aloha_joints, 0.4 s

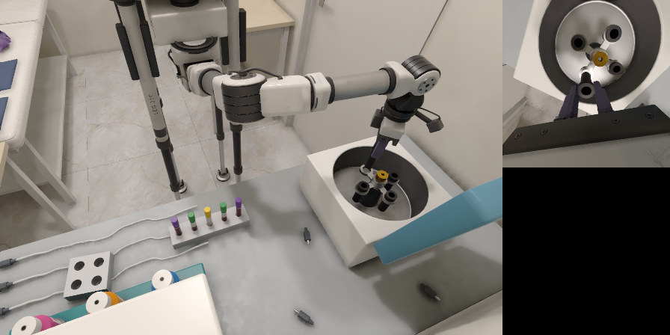R joints 0 112 -90 83 -69 93 37, 653 385 229, 1 0 -100, 72 -70 0, 28. Torso joints 590. Base. Camera 1017 -130 775, -59 24 -77, 35 94 3
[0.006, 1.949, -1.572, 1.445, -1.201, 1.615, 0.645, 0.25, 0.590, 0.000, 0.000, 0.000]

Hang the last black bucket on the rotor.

[0.001, 1.937, -1.591, 1.455, -1.217, 1.603, 0.653, 0.16, 0.590, 0.000, 0.000, 0.000]
